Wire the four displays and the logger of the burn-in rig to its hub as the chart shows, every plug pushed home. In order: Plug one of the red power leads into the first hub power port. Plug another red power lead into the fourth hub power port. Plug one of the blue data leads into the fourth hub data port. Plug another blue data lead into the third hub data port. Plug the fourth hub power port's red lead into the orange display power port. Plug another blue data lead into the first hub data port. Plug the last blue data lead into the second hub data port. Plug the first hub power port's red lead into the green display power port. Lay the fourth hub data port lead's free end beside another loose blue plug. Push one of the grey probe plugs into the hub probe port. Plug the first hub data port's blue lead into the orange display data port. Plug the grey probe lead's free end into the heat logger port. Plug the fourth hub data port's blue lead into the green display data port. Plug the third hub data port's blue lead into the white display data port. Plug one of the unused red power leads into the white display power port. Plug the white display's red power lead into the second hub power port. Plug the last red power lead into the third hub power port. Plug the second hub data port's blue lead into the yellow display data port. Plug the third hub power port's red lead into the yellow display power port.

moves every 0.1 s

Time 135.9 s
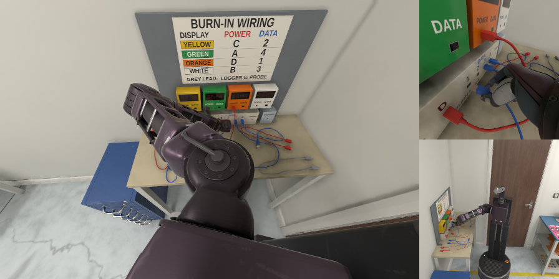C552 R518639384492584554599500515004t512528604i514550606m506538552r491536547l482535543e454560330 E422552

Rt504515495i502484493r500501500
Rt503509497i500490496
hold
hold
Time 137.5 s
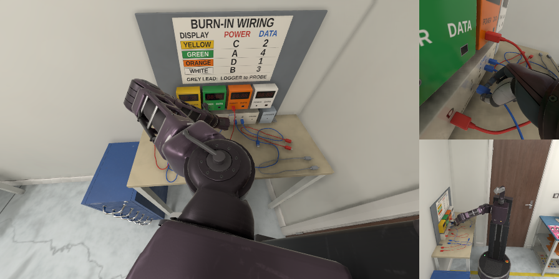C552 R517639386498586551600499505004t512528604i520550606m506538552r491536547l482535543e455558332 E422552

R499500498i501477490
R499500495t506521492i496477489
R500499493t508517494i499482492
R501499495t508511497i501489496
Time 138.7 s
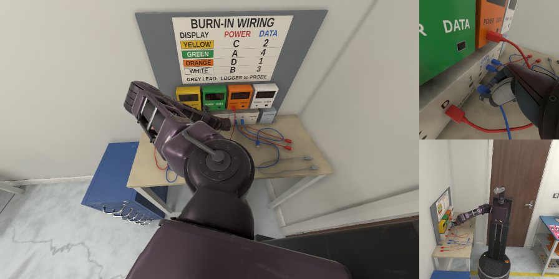C552 R517639384490586550598499522005t515526605i513551605m506538552r491536547l482535543e455559331 E422552

R501498498501485500500
R500498498500485500500
R501499499500490500500
R501499499t499510497
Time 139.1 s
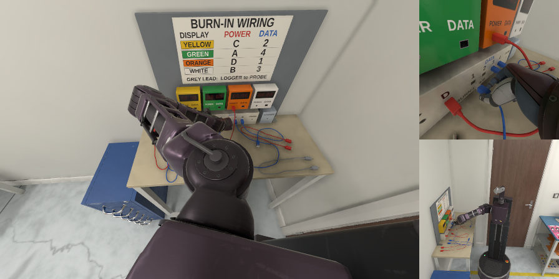C552 R517638384482586548592499538005t515526605i513551605m506538552r491536547l482535543e456562332 E422552

R500499499500499500500
hold
hold
R500500500503501499500
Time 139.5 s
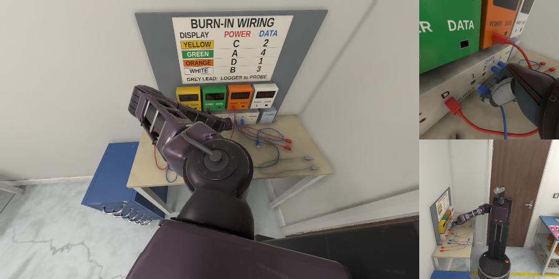C552 R517638384482586548592498538005t514526605i513551605m506538552r491536547l482535543e456562332 E422552

R501501502505502498500
R500501504504501499500
R499501505
R500500505
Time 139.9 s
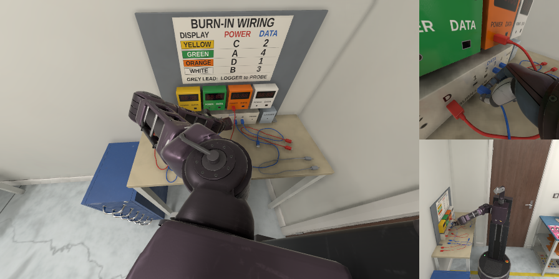C552 R517639386483584552593495537005t514526604i513551605m506538552r491536547l482535543e455565330 E422552

R500499504
R499499502
Rt502512496i502488496
Rt502514495i502486495
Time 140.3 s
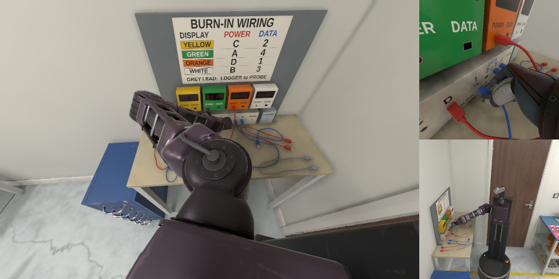C552 R517639387483584552593495537005t512526604i513551605m506538552r491536547l482535543e455565331 E422552

Rt503516495i503484494
Rt503519493i503481492
R499499499t504521492i504479491
R499499496t503522491i504478490
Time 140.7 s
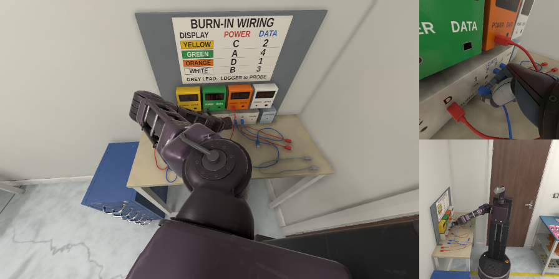C552 R517639387483584552593495537004t513527604i513550605m506538552r491536547l482535543e455565331 E422552

R500500495
R501500494t502515495i502484494
Rt502509498i500489497
Rt503509498
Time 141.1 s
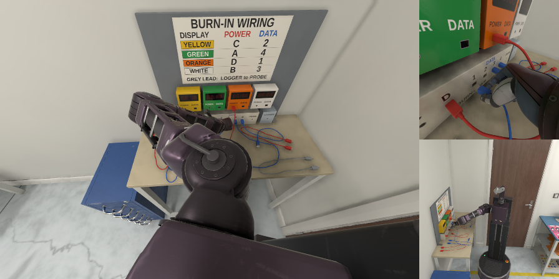C552 R517639385483584552593495537005t512526604i513551606m506538552r491536547l482535543e455566330 E422552

hold
Rt502511497
hold
hold
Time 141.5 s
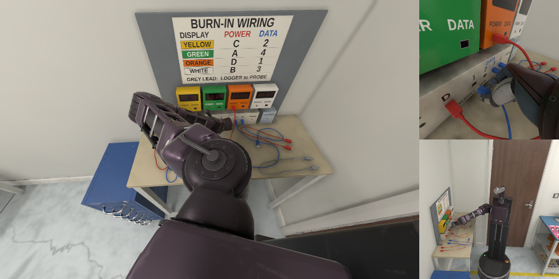C552 R517639385483584552593495537005t513526605i513551606m506538552r491536547l482535543e455566330 E422552

R499498498504507500500
R498498499507512500500
R497499500505509500500
R499500503
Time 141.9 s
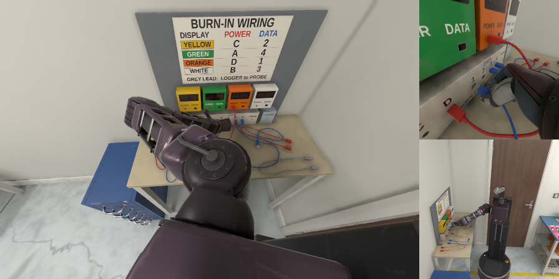C552 R517638386490580559596494526005t513526605i513551606m506538552r491536547l482535543e452567327 E422552

R500499504
R500499504
hold
hold
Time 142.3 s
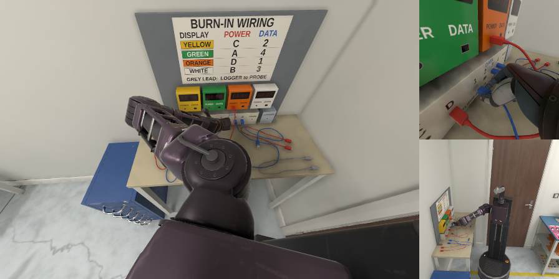C552 R517638387490580559596493526005t514526605i513551606m506538552r491536547l482535543e452567327 E422552

hold
hold
hold
R499500501t500514495i503486494
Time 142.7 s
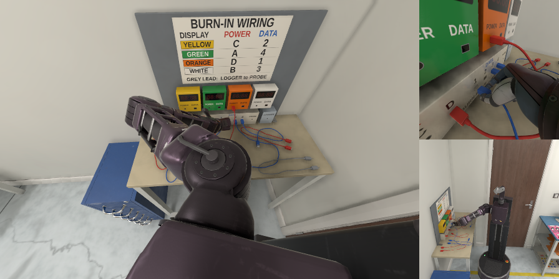C552 R517638387490580559596494526005t514527604i513551606m506538552r491536547l482535543e452567327 E422552

R498500503t500515495i503485494
R498500504t500516494i503483493
R497500504t501519493i503480491
R497500505t502522491i504477489
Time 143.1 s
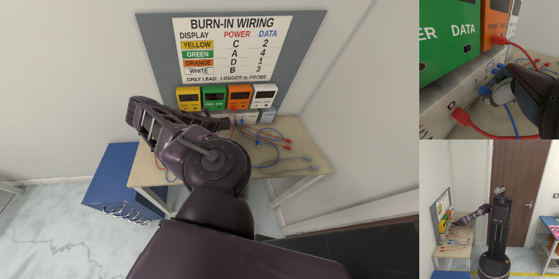C552 R517638388490580559597493525004t513527604i516551606m506538552r491536547l482535543e452567328 E422552

R496500507t502525489i504474487
R495500508t503527488i503471485
R495501509t504530486i505469483
R495501509
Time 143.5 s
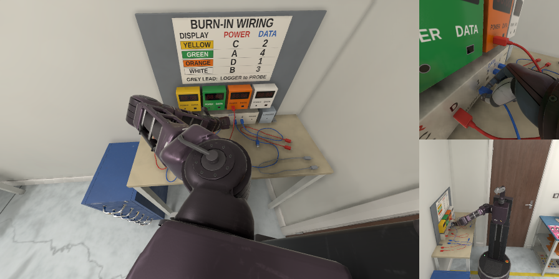C552 R516638390490581559597493525004t512528604i513551605m506538552r491536547l482535543e453567329 E422552

R495501509
R494501510t505530485
R493501511
hold
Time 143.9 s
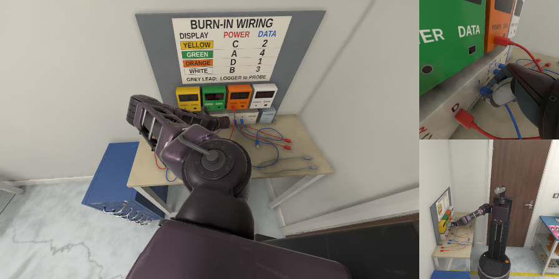C552 R516638391491581559597493525003t511529604i513552606m506538552r491536547l482535543e453567330 E422552

hold
hold
R494501509
R494502510
hold
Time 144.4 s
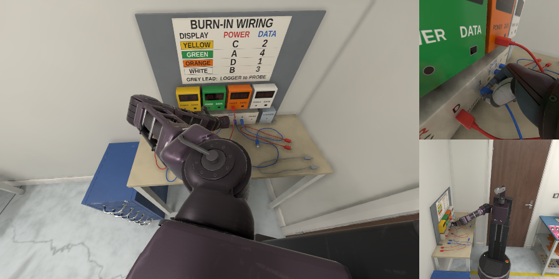C552 R516638391491581558597493525003t511529604i513552606m506538552r491536547l482535543e453567330 E422552

hold
hold
R497500504501499500500t503516494i503483493
R499499499500500500500t501500500i500499500
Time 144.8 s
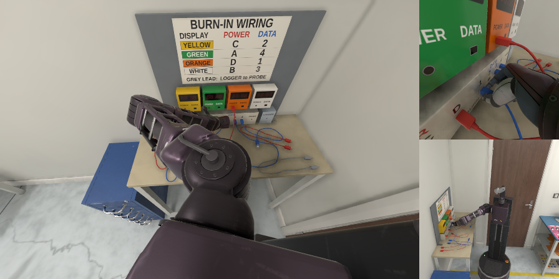C552 R516639391491580559597493524004t510529604i513552606m506538552r491536547l482535543e453567329 E422552

R500499499t500498500i500502500
R500499499500501500500t500496500i500503500
R501500493502505502500t501494500i500504499m500500502r500500501l500500501
R501502486504510504500m500499506r500498505l501498503
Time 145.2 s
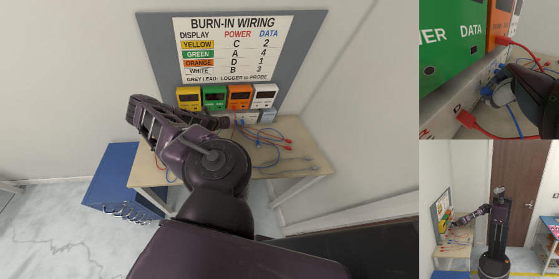C552 R517639389492580559598494521010t511525604i513556606m506538553r491536547l482535543e453566328 E422552

R502503482504512505500t502497501m500498506r500499503l500499503
R502503484504511505500i500500501m499499506r500498505l501498503
R501501490502507503500i500499500m499500502r500499504l500499504
Rm500500502r500499504
